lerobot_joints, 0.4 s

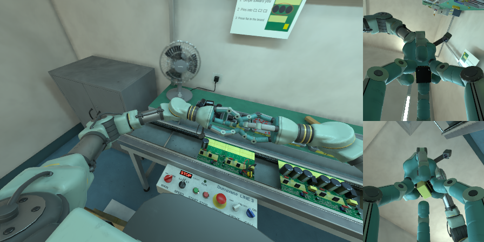R joints 64 46 -66 98 -52 51 -8, 510 -8 335, 2 98 -19, -97 -3 -26, 32, tips 0 -24 146, 21 12 146, -21 12 147. L joints 61 38 -67 96 -43 44 45, 510 12 328, 1 -100 1, 71 0 -71, 21, tips 0 19 146, 17 -9 146, -16 -9 146. Torso joints 357. Base. Head 22 42. Camera 104 74 672, 68 26 -68, 38 -93 3
{"right_j1.pos": 64.2, "right_j2.pos": 45.7, "right_j3.pos": -65.8, "right_j4.pos": 98.4, "right_j5.pos": -51.9, "right_j6.pos": 51.4, "right_j7.pos": -8.3, "right_grip.pos": 23, "right_thumb_x.pos": 0.0, "right_thumb_y.pos": -24.1, "right_thumb_z.pos": 146.2, "right_index_x.pos": 21.1, "right_index_y.pos": 12.2, "right_index_z.pos": 146.4, "right_middle_x.pos": -20.6, "right_middle_y.pos": 12.1, "right_middle_z.pos": 146.7, "left_j1.pos": 61.0, "left_j2.pos": 37.9, "left_j3.pos": -67.2, "left_j4.pos": 96.1, "left_j5.pos": -43.4, "left_j6.pos": 43.8, "left_j7.pos": 44.7, "left_grip.pos": 15, "left_thumb_x.pos": 0.0, "left_thumb_y.pos": 18.7, "left_thumb_z.pos": 145.9, "left_index_x.pos": 16.7, "left_index_y.pos": -9.2, "left_index_z.pos": 146.1, "left_middle_x.pos": -15.7, "left_middle_y.pos": -8.8, "left_middle_z.pos": 146.1, "t1.pos": 357.5, "forward.pos": 0.0, "left.pos": 0.0, "turn_left.pos": 0.0, "pan.pos": 22.1, "tilt.pos": 42.1}

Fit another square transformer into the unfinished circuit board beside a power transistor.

{"right_j1.pos": 64.2, "right_j2.pos": 45.3, "right_j3.pos": -66.0, "right_j4.pos": 98.5, "right_j5.pos": -52.1, "right_j6.pos": 50.8, "right_j7.pos": -7.8, "right_grip.pos": 20, "right_thumb_x.pos": 0.0, "right_thumb_y.pos": -21.1, "right_thumb_z.pos": 146.2, "right_index_x.pos": 18.1, "right_index_y.pos": 10.2, "right_index_z.pos": 146.4, "right_middle_x.pos": -16.6, "right_middle_y.pos": 10.2, "right_middle_z.pos": 146.7, "left_j1.pos": 61.0, "left_j2.pos": 37.9, "left_j3.pos": -67.2, "left_j4.pos": 96.2, "left_j5.pos": -43.4, "left_j6.pos": 43.8, "left_j7.pos": 44.8, "left_grip.pos": 4, "left_thumb_x.pos": 0.0, "left_thumb_y.pos": 11.4, "left_thumb_z.pos": 143.0, "left_index_x.pos": 10.5, "left_index_y.pos": -2.1, "left_index_z.pos": 142.8, "left_middle_x.pos": -14.1, "left_middle_y.pos": -7.4, "left_middle_z.pos": 145.5, "t1.pos": 357.5, "forward.pos": 0.0, "left.pos": -0.2, "turn_left.pos": 0.0, "pan.pos": 22.0, "tilt.pos": 42.1}
